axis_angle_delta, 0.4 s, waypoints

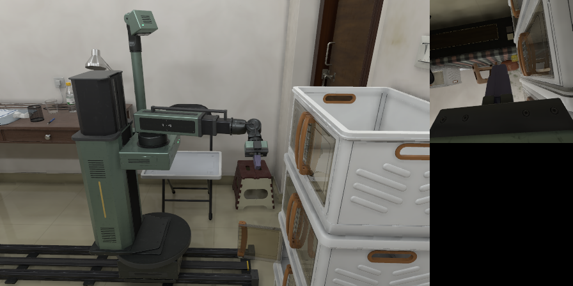R 545 -219 803, 6 -75 -66, 100 7 0, 0. Base. Camera 406 -1309 1344, -4 93 -38, 100 4 0

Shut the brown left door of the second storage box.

position: 0.0 0.0 -9.6; rotation: -1.00 -0.09 -0.02 0.9
base: 0.0 0.0 0.0
